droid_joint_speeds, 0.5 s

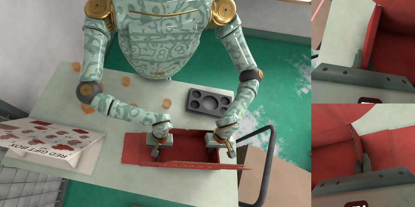R joints 81 14 -94 83 79 -90 109, 559 -39 21, 37 -4 -93, -12 -99 0, 3. L joints 57 36 -57 91 75 -98 66, 573 222 20, 33 -1 -94, -13 -99 -4, 11. Torso joints 308. Base. Camera 660 -86 771, -43 7 -90, 8 100 4

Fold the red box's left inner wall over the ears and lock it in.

[-0.01, 0.00, 0.00, -0.01, 0.00, 0.00, -0.01, 0.84, -0.01, 0.00, 0.00, -0.01, -0.01, 0.01, -0.01, 0.92, 0.000, 0.000, 0.000, 0.000]
